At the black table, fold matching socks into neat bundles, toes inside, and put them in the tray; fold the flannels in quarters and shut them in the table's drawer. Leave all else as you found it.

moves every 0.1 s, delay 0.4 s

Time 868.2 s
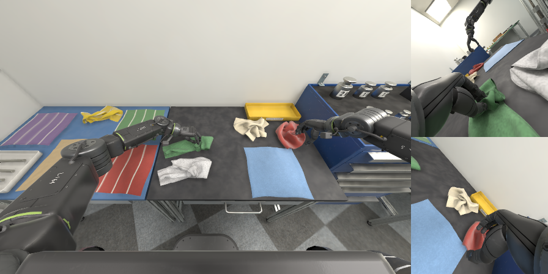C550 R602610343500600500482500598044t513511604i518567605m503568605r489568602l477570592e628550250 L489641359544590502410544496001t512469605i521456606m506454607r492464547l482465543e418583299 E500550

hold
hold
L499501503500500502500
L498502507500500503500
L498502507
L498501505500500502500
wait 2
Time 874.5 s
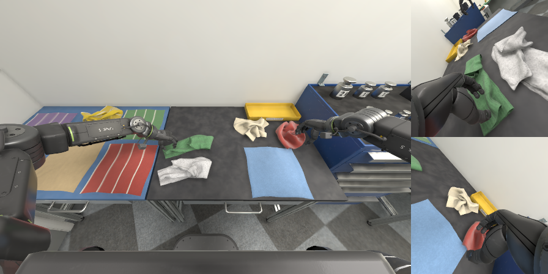C550 R602610343500600500482500598044t513511604i518567605m503568605r489568602l477570592e628550250 L455640351501600500406501465032t513483604i520439605m505438605r492466555l482468550e395561291 E500550

hold
L500506499
Lt500498500
Li499499500m500499501
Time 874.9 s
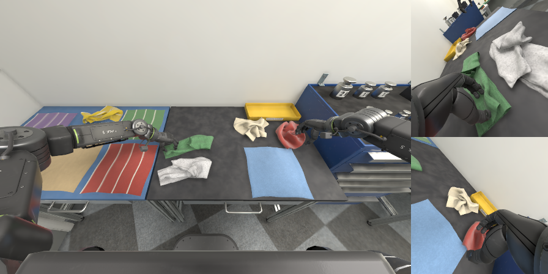C550 R602610343500600500482500598044t513511604i518567605m503568605r489568602l477570592e628550250 L455645351501600500406501465032t513484604i520439605m505439605r492466555l482468550e397563292 E500550

hold
hold
Lt500496500i500501500m500501500
Lt500491499i500504500m500503499r500500498l500499498
